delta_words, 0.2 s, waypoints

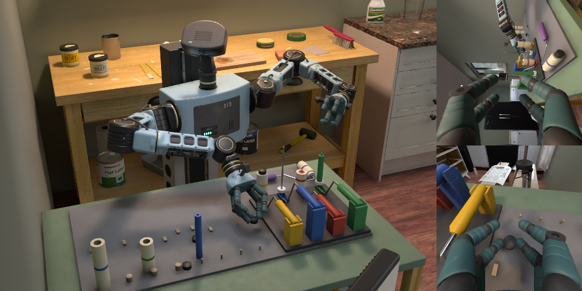R 93 876 1254, 40 57 -72, -88 0 -48, 29, tips 18 -22 131, 19 22 131, -19 19 134, -19 -17 133. L 380 773 1702, -48 1 -88, -1 100 1, 34, tips 18 26 131, 19 -25 130, -19 -25 131, -19 25 131. Base. Camera 950, -1 46 89, 100 1 0

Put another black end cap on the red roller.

R right 25 up 53 away 29 cw 1 close 1i500500500m500490497r500510497 L right 0 open 1t500500500i500500500m500500500r500500500 B500500500
